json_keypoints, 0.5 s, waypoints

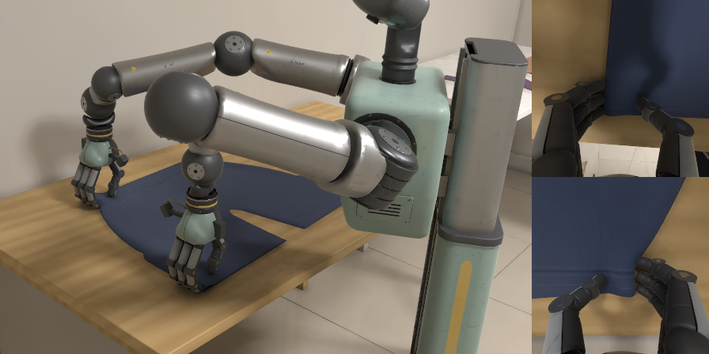R 706 -115 19, 1 0 -100, 43 90 0, 44, tips 0 -30 144, 23 31 146, 0 31 146, -23 31 146. L 380 163 17, 0 -1 -100, -44 -90 1, 46, tips 0 32 143, 23 -32 146, 0 -32 146, -23 -32 146. Base. Camera 68 1277 721, 16 -91 -39, -98 -19 6
{"right": {"points": [704.9, -114.8, 138.8, 692.3, -143.5, 18.7, 719.8, -85.9, 19.0], "thumb": [0.0, -30.2, 143.8], "index": [23.0, 31.5, 145.9], "middle": [0.0, 31.3, 145.9], "ring": [-23.0, 31.3, 145.9]}, "left": {"points": [379.8, 164.0, 137.3, 365.3, 133.6, 17.5, 394.1, 192.7, 17.1], "thumb": [0.0, 31.6, 143.5], "index": [23.0, -31.5, 145.9], "middle": [0.0, -31.8, 145.9], "ring": [-23.0, -31.8, 145.8]}, "base": [0.0, 0.0, 0.000]}

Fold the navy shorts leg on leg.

{"right": {"points": [704.0, -118.4, 136.5, 696.9, -134.0, 16.3, 712.9, -100.7, 16.7], "thumb": [0.0, -15.9, 142.0], "index": [23.0, 20.9, 144.4], "middle": [0.0, 20.7, 145.2], "ring": [-23.0, 19.8, 144.7]}, "left": {"points": [378.8, 161.1, 133.9, 371.8, 146.4, 13.8, 386.2, 176.3, 13.9], "thumb": [0.0, 13.9, 140.5], "index": [23.0, -18.8, 144.9], "middle": [0.0, -19.0, 144.9], "ring": [-23.0, -19.2, 144.8]}, "base": [0.2, 0.2, 0.000]}
